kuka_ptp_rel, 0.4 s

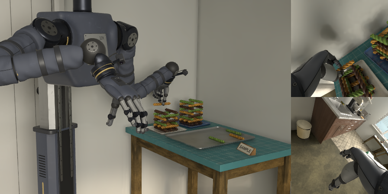R joints 37 69 -36 125 -129 76 -133, 490 -307 284, 0 0 -100, 100 0 0, 96, tips 15 -12 123, 21 106 124, 4 106 125, -13 107 122, -28 104 102. L joints -17 21 81 100 -17 -108 70, -22 689 145, 0 0 -100, 92 -39 0, 1, tips 15 -38 124, 15 -63 125, 7 -45 63, -10 -43 56, -22 -42 51. Torso joints 790. Base. Camera 1151 -1181 541, -56 81 -16, 82 57 0

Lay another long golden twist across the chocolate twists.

L: PTP_REL {A1 0.52, A2 -1.15, A3 -0.44, A4 -1.81, A5 -0.40, A6 2.69, A7 1.05}
L: GRIP(0.1)
L: SET_thumb({thumb_x -0.8, thumb_y 5.9, thumb_z 1.7})
L: SET_index({index_x -1.1, index_y -7.1, index_z 1.6})
